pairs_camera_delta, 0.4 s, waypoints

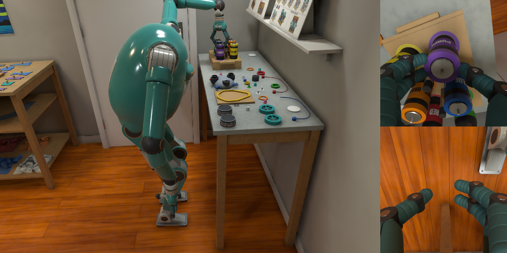R -88 454 1441, 3 86 50, -4 -50 86, 30, tips 0 -24 145, 12 23 147, -12 23 147. L 197 -542 1789, 8 85 52, -93 -11 34, 39, tips 0 28 145, 12 -28 146, -12 -29 146. Base. Camera 1435, -4 -86 -51

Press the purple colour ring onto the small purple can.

R: position x=+1 y=-1 z=+0 rotation rx=-0.1 ry=+0.0 rz=+0.0 grip=-1 thumb thumb_x=+0 thumb_y=+0 thumb_z=+0 index index_x=+0 index_y=+0 index_z=+0 middle middle_x=+0 middle_y=+0 middle_z=+0 | L: position x=-1 y=-5 z=-4 rotation rx=-0.2 ry=-0.2 rz=+0.5 grip=-15 thumb thumb_x=+0 thumb_y=-30 thumb_z=-12 index index_x=+0 index_y=+25 index_z=-8 middle middle_x=+0 middle_y=+25 middle_z=-8 | base forward=+0 left=+0 turn_left=+0.0
